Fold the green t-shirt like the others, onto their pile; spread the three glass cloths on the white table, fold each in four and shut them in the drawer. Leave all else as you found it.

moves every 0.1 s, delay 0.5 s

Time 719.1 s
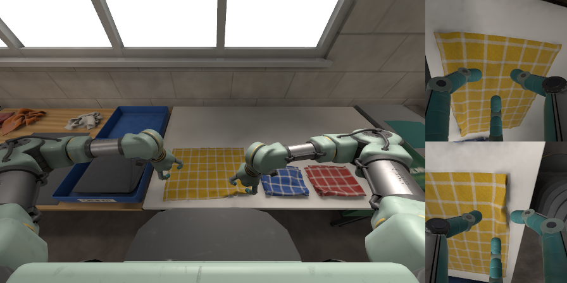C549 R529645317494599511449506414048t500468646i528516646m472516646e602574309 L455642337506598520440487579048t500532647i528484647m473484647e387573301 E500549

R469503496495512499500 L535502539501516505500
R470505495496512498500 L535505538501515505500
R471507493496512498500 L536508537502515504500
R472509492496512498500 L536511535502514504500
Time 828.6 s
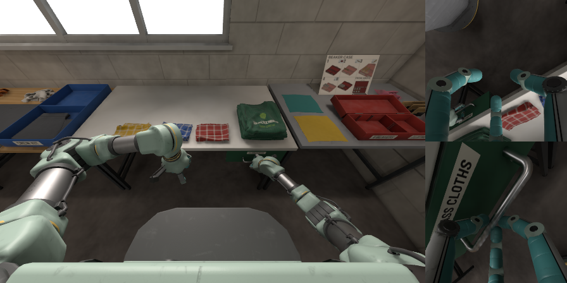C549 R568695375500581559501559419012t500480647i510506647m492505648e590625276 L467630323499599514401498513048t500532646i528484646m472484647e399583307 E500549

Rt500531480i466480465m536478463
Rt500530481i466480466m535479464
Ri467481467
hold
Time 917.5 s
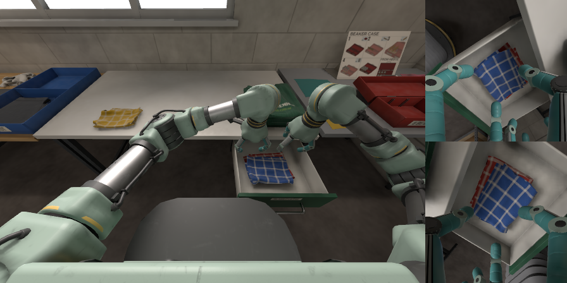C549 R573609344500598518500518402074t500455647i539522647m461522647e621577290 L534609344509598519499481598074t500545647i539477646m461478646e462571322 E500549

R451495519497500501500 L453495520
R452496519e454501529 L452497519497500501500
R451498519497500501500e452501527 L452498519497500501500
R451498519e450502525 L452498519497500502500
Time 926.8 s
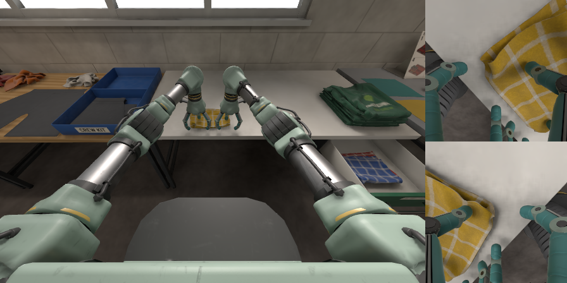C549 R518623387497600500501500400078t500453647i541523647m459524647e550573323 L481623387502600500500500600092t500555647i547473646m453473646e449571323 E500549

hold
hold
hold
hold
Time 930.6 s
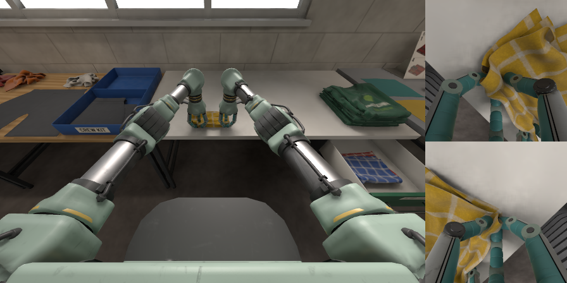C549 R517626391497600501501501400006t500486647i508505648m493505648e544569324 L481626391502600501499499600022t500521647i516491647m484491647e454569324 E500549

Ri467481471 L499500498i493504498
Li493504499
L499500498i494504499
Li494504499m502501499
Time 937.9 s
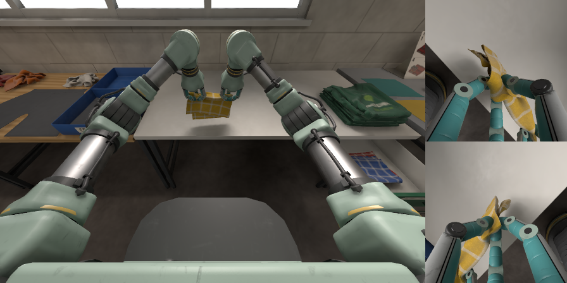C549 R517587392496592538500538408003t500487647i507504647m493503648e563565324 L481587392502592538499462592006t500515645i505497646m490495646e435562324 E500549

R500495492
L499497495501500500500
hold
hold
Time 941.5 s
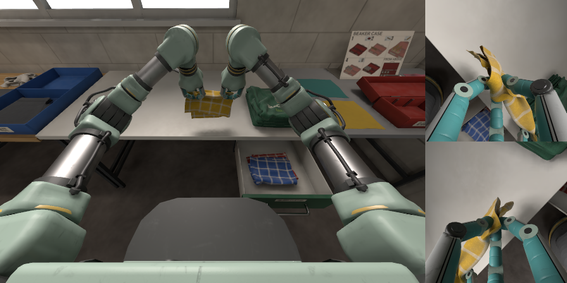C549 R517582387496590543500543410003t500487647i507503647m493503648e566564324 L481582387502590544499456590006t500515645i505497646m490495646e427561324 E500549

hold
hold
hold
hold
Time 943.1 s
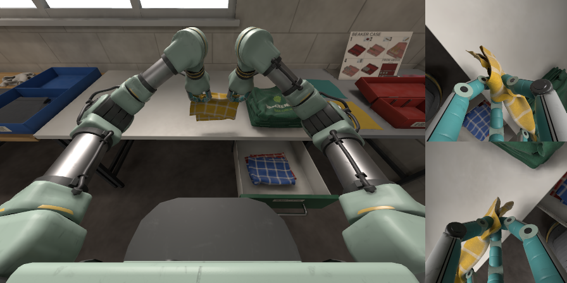C549 R524582381496590544500544410003t500487647i507503647m493503648e577564322 L488582381503590544498456590006t500515645i505497646m490495646e431560324 E500549

R528498481 L529498482501501499500
R529498482 L528498483501501498500e521503501
R529499483501501499500 L529499483
R530499485 L529499484
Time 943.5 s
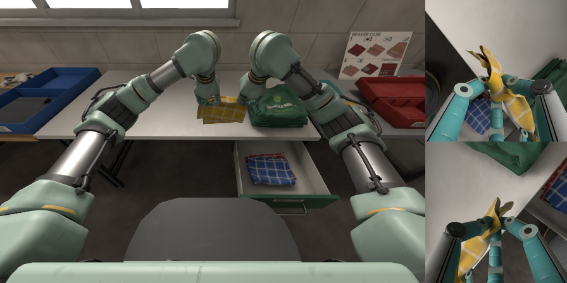C549 R533582375496589546499546411003t500487647i507503647m493503648e588564318 L497582375504589545499455589006t500515645i505497646m490495646e434558325 E500549

R530499486501501499500 L530499485502500499500
R531499487 L531499487
R531500487502500499500 L531499487502500499500
R531500488e522511481 L531500488502500499500
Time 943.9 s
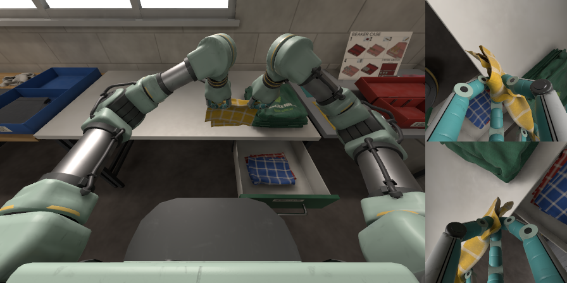C549 R543582369496588546499546411003t500487647i507503647m493503648e597565314 L506582370506589546499454589006t500515645i505497646m490495646e440557325 E500549

R531500488 L531500488
R531500489501500499500 L530501489502500499500
R531501489501500499500 L531501489
R531501490502500499500 L531501489502501499500i471516474e529506495
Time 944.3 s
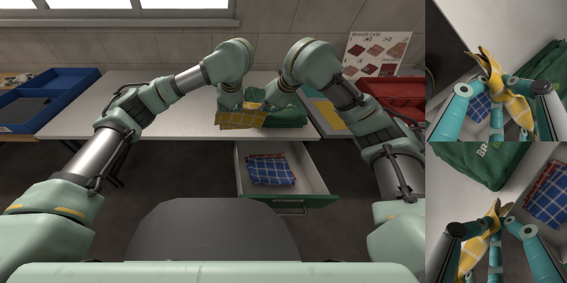C549 R553583365497588548499547412003t500487647i507503647m493503648e606566308 L517583365507588547499453588006t500515645i505497646m490495646e447556326 E500549

R531502490502501499500 L531502489502501498500e532509494
R531503490502501499500 L531502490
R531503491 L531503491502500498500
R531504491502500499500e514514478 L531504491502500499500
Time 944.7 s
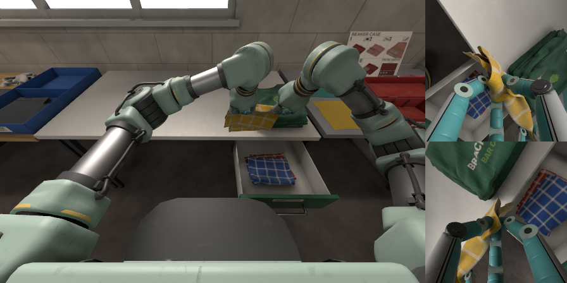C549 R563583362498587549499549413003t500487647i507503647m493503648e614568301 L527583362507587549498451587006t500515645i505497646m490495646e456555325 E500549

R531505492502500499500e513515478 L531506492503500499500
R530508494502500498500 L530508493503500499500
R529512496503500499500 L528512495503500499500
R525517498 L524517498503500499500
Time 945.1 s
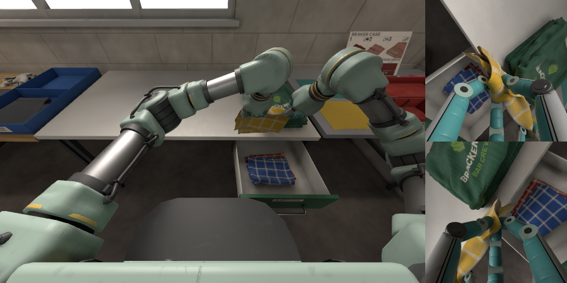C549 R574585359499586551499551414003t500487647i507503647m493503648e621570294 L537584359509586550498450586006t500515645i505497646m490495646e465557323 E500549

R521522500502500499500 L520522500
R517526501502501499500 L516526500502500499500
R513528501 L513528501502500499500
R510529501502500500500 L509530501
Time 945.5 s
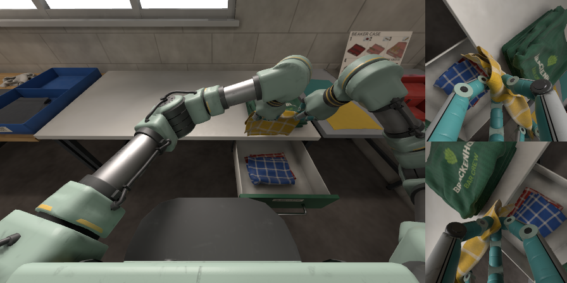C549 R584587357499585552500552415003t500487647i507503647m493503648e625574286 L548587358509585552498448585006t500515645i505497646m490495646e474558321 E500549

R507530501502500500500 L507531501502500500500
R504532501502500500500e493528488 L504531501502500500500
R501532502 L501532501
R500532502 L499532501502500500500
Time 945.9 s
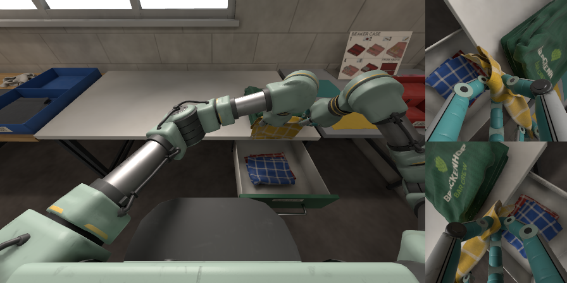C549 R591594358500584554500554416003t500487647i507503647m493503648e628580279 L555594358510584554497446584006t500515645i505497646m490495646e481563318 E500549

R499532502501500500500 L498532501
R499532501 L498532501
R499531501502500499500 L499531501501500499500
R499527501e490522492 L499527501
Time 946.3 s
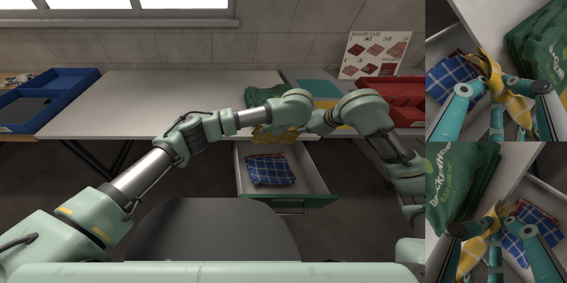C548 R594606359500583556500556417003t500487647i507503647m493503648e627590273 L557606359510582556497444583006t500515645i505497646m490495646e483571316 E500549

R499520500 L499521500
R499512500 L499512500501500500500
hold
L499500499
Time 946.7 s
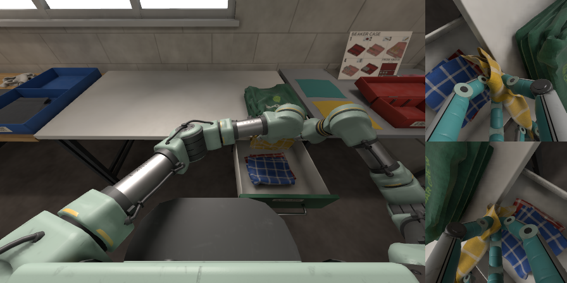C549 R594617359500582557500557418003t500487647i507503647m493503648e625597270 L557617360509582557497443582006t500515645i505497646m490495646e482577314 E500549

hold
hold
hold
hold
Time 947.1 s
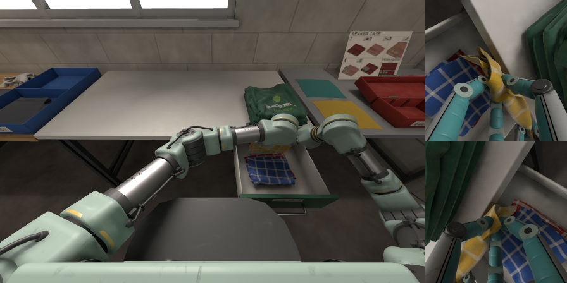C549 R594623360500582557500557418003t500487647i507503647m493503648e623601268 L557623360510581557497443582006t500515645i505497646m490495646e482580313 E500549

R498498500 L498498499
hold
hold
hold
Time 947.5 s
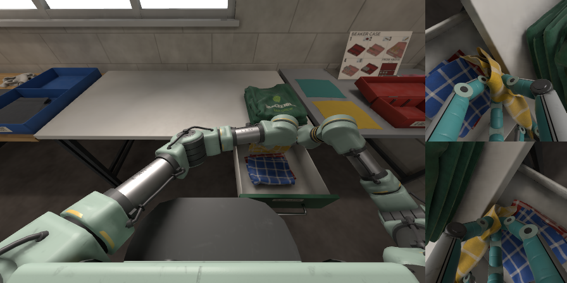C549 R594623360500582558500558418003t500487647i507503647m493503648e623601268 L557623360510581557497443582006t500515645i505497646m490495646e482580313 E500549

L499498499
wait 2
R499500499 L499500499
R499503499 L499503499
R499508499 L499508499
R499511498 L499511498
R499513498 L499513498
R499513498 L499513498
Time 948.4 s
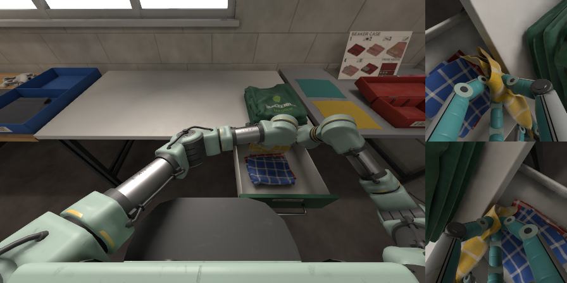C549 R593623360500582558500558418003t500487647i507503647m493503648e623601268 L557623360510581557497443582006t500515645i505497646m490495646e482580313 E500549

R499513498 L499513498
R499513498 L498513497
R499513496e495510494 L498513496
R499512495e495510493 L498513494
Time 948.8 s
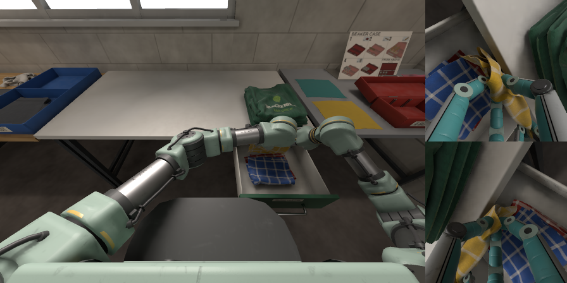C549 R593626360500582557500557418003t500487647i507503647m493503648e622603267 L557626360510581557497443582006t500515645i505497646m490495646e482582313 E500549

R499512492 L499512492
R500510491500500500500 L499511491
R499509489499500500500 L499509489499500500500
R499508488498500500500 L499508488498500500500
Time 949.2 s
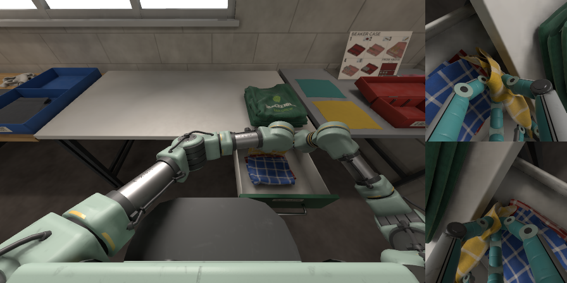C549 R593630360500582557500557418003t500487647i507503647m493503648e622604266 L557630360510581557497443582006t500515645i505497646m490495646e482583312 E500549

R499507487497500500500 L499507487497500500500
R499506486 L498506486497500500500
R499505486497500500500 L498505486
R499505485 L499505485497500500500
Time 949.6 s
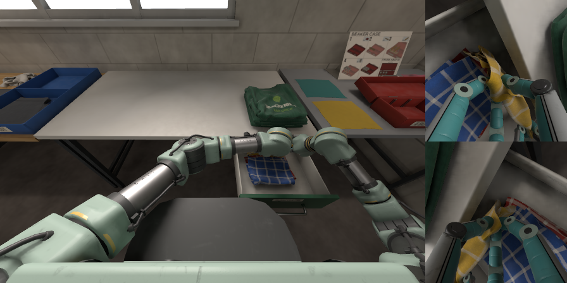C549 R593635358500582557500557418003t500487647i507503647m493503648e621607263 L557634358510581557497443582006t500515645i505497646m490495646e482586311 E500549

R499505486497500500500 L499505485497500500500
R499505486496500500500 L499505485496500500500
R499505486496500500500 L499505486496500500500
R499506486495500500500 L499506487496500500500
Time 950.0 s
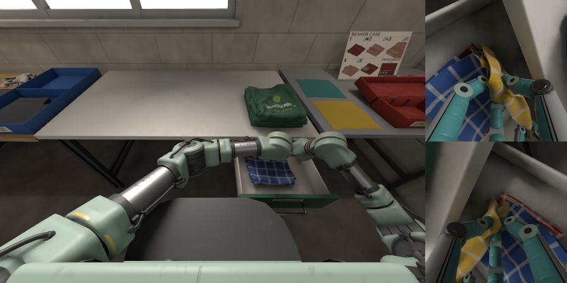C548 R593638354500583555500555417003t500487647i507503647m493503648e622607260 L557638355510583555497445583006t500515645i505497646m490495646e482588310 E500549

R499506486495500500500e501501496 L498506487495501500500
R499506487495500500500 L499506486495501500500
R499505489 L499505488496500500500
R499504491497500500500 L499504490497500500500
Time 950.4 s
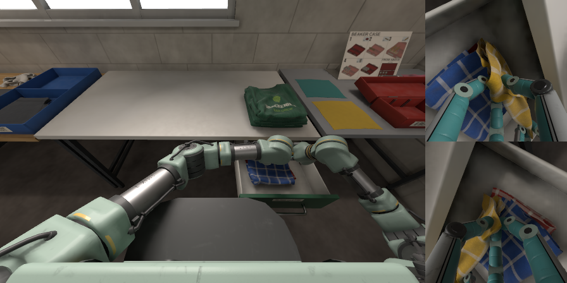C548 R593640350500585553500553415003t500487647i507503647m493503648e623606258 L557640350510585552497448585006t500515645i505497646m490495646e482590309 E500549

hold
hold
hold
hold
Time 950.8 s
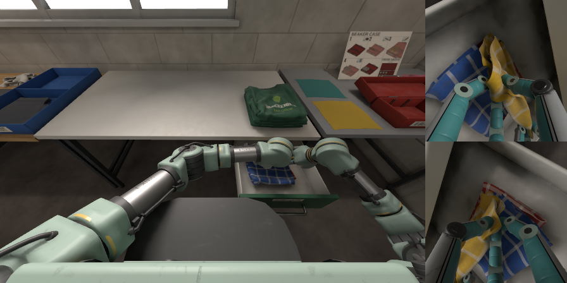C548 R593643345500588547500547412003t500487647i507503647m493503648e624606256 L557642346510588547498453588006t500515645i505497646m490495646e481592308 E500549

hold
hold
R499499497499500500500 L499499497499500500500
R499500495498500500500 L499500495
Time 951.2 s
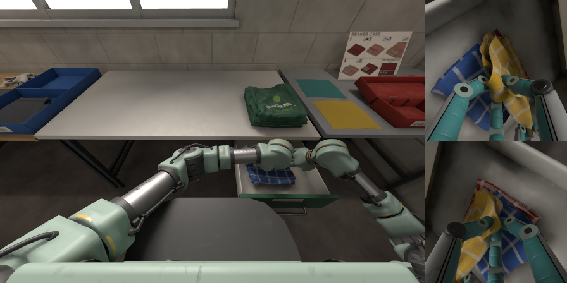C548 R593644344500589546500546411003t500487647i507503647m493503648e625605255 L557644344510589545498455589006t500515645i505497646m490495646e481593308 E500549

R499502492497500500500 L499502492497500500500
R499503490496500500500 L499504490496500500500
R499505489495500499500 L499505489495500500500
R499505489494500499500 L499505489494500500500
R499505489494500500500 L499505489494500500500
R499505489494500500500 L499505488493501500500
R500505489493500500500 L499505488493501500500
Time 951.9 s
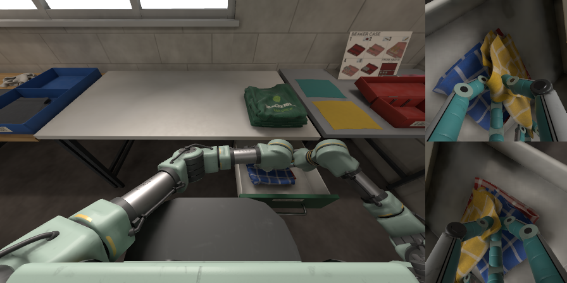C548 R593644343500590544500544410003t500487647i507503647m493503648e625605255 L557644343510589544498456590006t500515645i505497646m490495646e481593308 E500549

R499505489492500500500 L499505489492501499500
R500505489491500500500 L499505490491500499500
R499504490491500500500 L499504490491500500500
R499503492492500500500 L499504491492500500500
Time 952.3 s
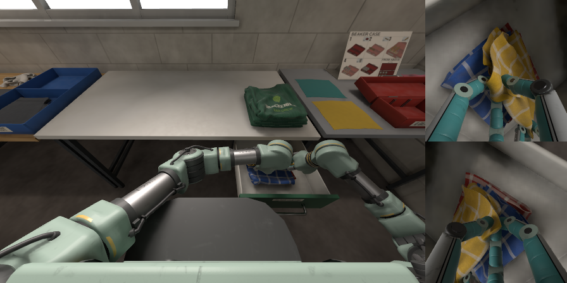C548 R593646339500592539500539408003t500487647i507503647m493503648e626604255 L557646339510592538498462592006t500515645i505497646m490495646e481594307 E500549

R499502493494500500500 L499502493494500500500
L499501495
R499500497
R499499498499500500500
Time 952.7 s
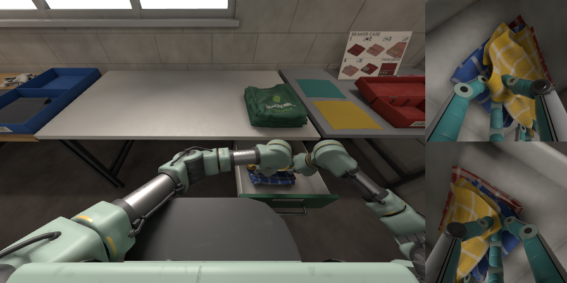C548 R593649336500595531500531405003t500487647i507504647m493503648e626603256 L557649336510595530499470595006t500515645i505497646m490495646e481595307 E500549

hold
hold
hold
R499499498t500525485i471483475m531483473 L499498498t500480488i474515477m527515478
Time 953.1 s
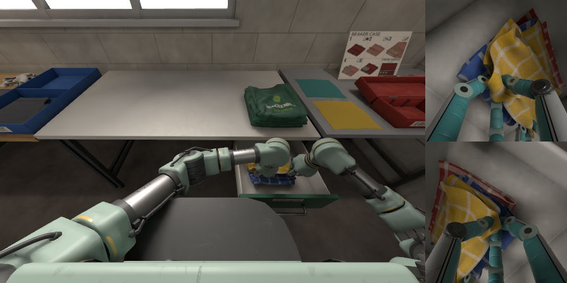C548 R593650333500597524500524403003t500487647i507504647m493503648e627601258 L557650333510597523499477597006t500515645i505497646m490495646e482595306 E500549

R499498497t500510493i487493488m514492487 L499498497t500492495i490506490m513507490
R499498496t500491498i509506497m491506496 L499498496t500508500i511493499m493495499
R499498495t500482500i519511500m481511499 L498498495t500514502i520488501m484490501
R499498495t500480501i522512501m478513500 L498498495t500515502i522487502m482490502
R499498495t500488501i515508502m484509502 L499499495i515492502m487493502
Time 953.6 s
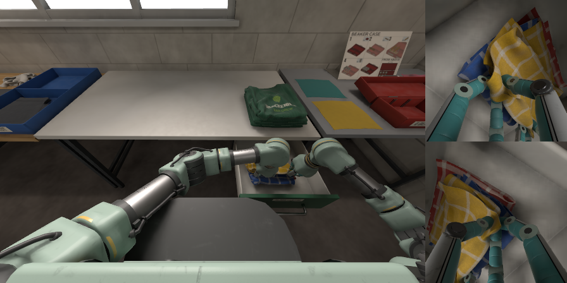C548 R593650333500597523500523403003t500487647i507504647m493503648e627601258 L557650333510597523499477597006t500515645i505497646m490495646e482595306 E500549

R499498496t500497500i505503500m494503500 L499499495t500503500i506497500m495498500
R499499496 L499499495i501500500
R500499495 L499498495t500499500m501500500
R500498495t500501500m501500500e499503497 L499498495
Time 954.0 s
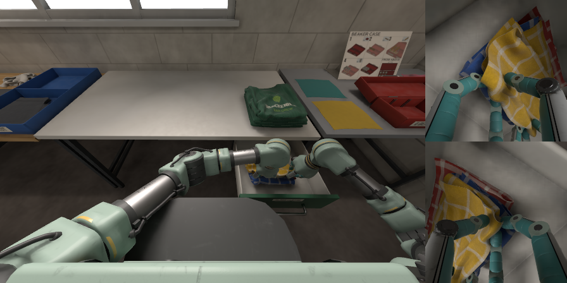C548 R593650332500597523500523403026t500476646i517510646m483510646e627601258 L557650332510597523499477597029t500525646i517490646m481489646e482596306 E500549

R499498495e499503497 L499498495
R499498495 L499498495
R499498495 L499498495
R499498495 L499499495
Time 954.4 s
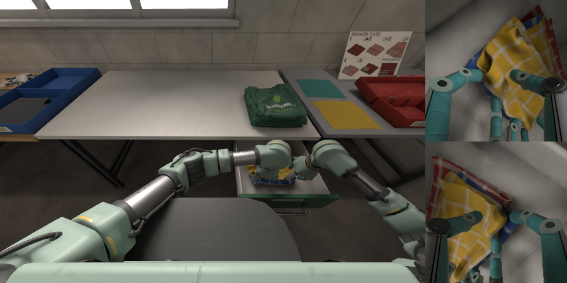C548 R593650331500597523500523403046t500469646i527515646m473515646e628601257 L557650331510597523499477597046t500531647i527485646m473485646e481596306 E500549

R499499495 L499499495
R499498495 L499498495
R499497492 L499496492
R499494489 L498494489
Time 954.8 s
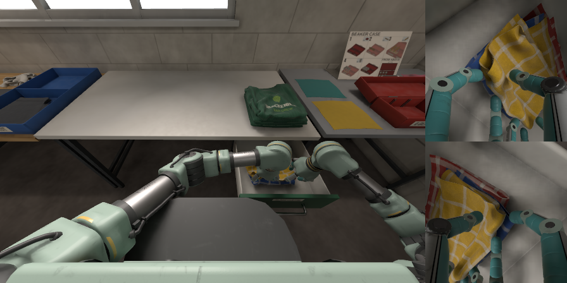C548 R593650330500597523500523403045t500470646i527515646m474515646e628601256 L557650330510597523499477597045t500531647i527485647m474484647e481596306 E500549

R499490487 L498490486
R499485487 L499486486
R499478490 L499477490
R499469494 L499469495
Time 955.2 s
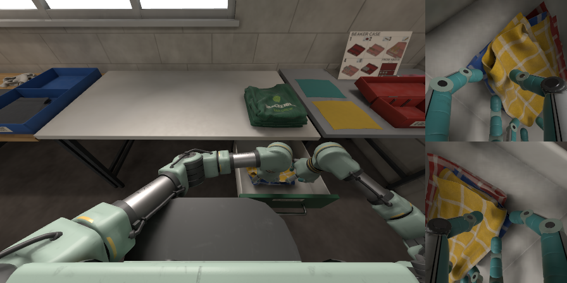C548 R593650328500597523500523403045t500470646i527515646m474515646e628600255 L557650328510597523499477597045t500531647i527485647m474485647e481597306 E500549

R499458501 L499458501
R499453506 L499453506
R499462506e504483515 L499462505
hold
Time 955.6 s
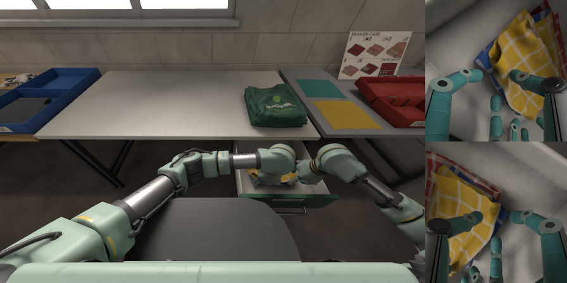C548 R593647325500597523500523403045t500470646i526515646m474515646e631598252 L557647325510597523499477597045t500531647i527485647m474485647e481596306 E500549

L499491500
hold
hold
hold
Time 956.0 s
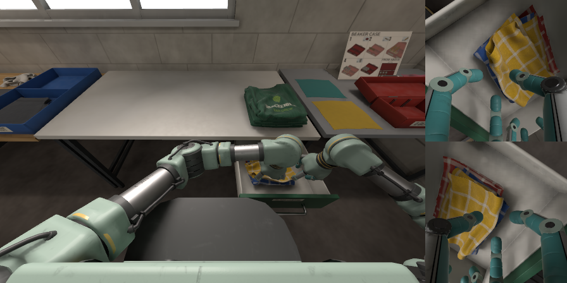C548 R593635325500597523500523403045t500470646i526515646m474515646e634590255 L557635325510597523499477597045t500530647i527485647m474484647e481590310 E500549

R500493499t500491500i508504500m492504500 L498489501t500508500i507496500m492496500
R502487498t500485500i512507500m487507500 L497478503t500515500i512493500m487493500e501489504
R505479496 L491464509t500513500
R507474495i507504500m493504500 L484457515
R508474494 L473458522499500501500i503498500
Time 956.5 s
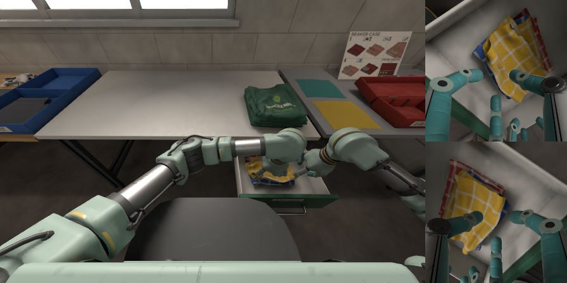C548 R593632326500597523500523403045t500470646i526515646m474515646e634588257 L557632326510597523499477597045t500530647i527485647m474484647e481586311 E500549

R509477494 L464464526498500502500
R508483494 L455473528497500502500
R507487494 L449480527497500502500e460487516
R505490495 L445485525497500502500e456494513
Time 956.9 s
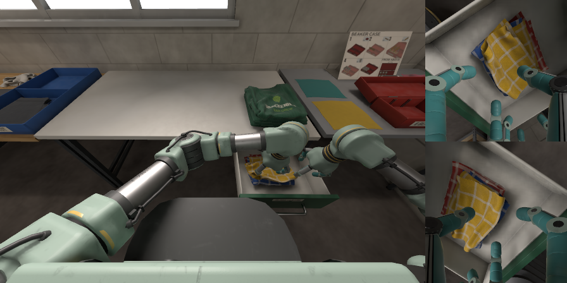C548 R594628325500597523500523403070t500456646i537521646m463521646e635585257 L555625327510597523499477597070t500544647i537479647m463478647e481583313 E500549

R505492495 L443487523497500502500
R505493495 L442489520498500502500
R505494495 L441491517498500502500
R504494495 L440494512498500502500
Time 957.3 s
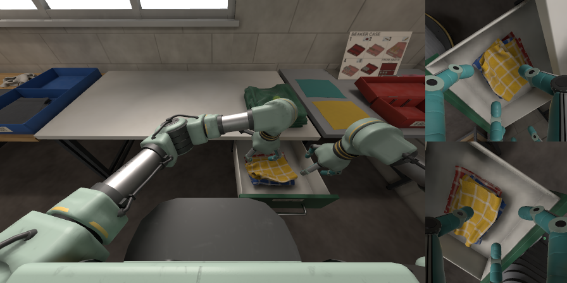C548 R597621323500597523500523403073t500455646i539522646m462522646e638579255 L544614336509597521499479598073t500545647i539478647m461478647e472574319 E500549

R504495495 L439496508497500502500e448499501
R504495495 L438497504e447501498
R503496495 L438498501497500501500e447502495
R502496496 L437498500497500501500e446502492
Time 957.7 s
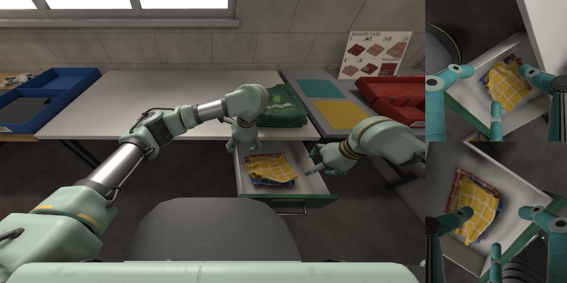C548 R599619322500597523500523403073t500455646i539522646m461522646e640575253 L526610343507598518500482598073t500545647i539478647m461478647e457572323 E500549

R502496496 L437499499e446503489
R503497496 L438499499498500501500e448502487
R503497496 L438499499498500501500e448503484
R502497496 L438498499498500501500e451502482
